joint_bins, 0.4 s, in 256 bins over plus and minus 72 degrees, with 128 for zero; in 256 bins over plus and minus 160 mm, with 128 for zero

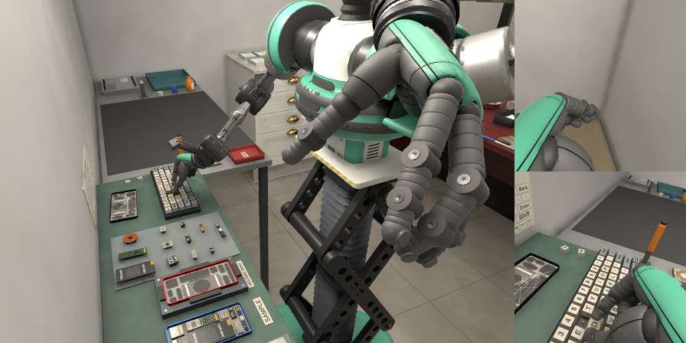R joints 12 48 -48 120 -8 -107 144, 386 -291 61, 45 -8 -89, 1 -100 10, 3, tips 16 33 125, 16 58 126, 7 44 65, -10 43 58, -22 41 53. L joints 51 125 -28 131 -112 75 -46, 376 497 500, 73 6 -68, 4 -100 -5, 96, tips 15 12 123, 21 -106 124, 4 -106 125, -13 -107 122, -28 -104 102. Torso joints 381. Base. Camera 504 666 626, -33 -81 -49, -92 38 -2

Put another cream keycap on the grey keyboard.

128 127 128 127 128 127 129 0 128 125 129 128 130 129 128 128 129 128 128 129 129 127 130 128 128 128 128 128 128 128 255 128 128 128 128 128 128 128 128 128 128 128 128 128 128 128 128 128 128 128
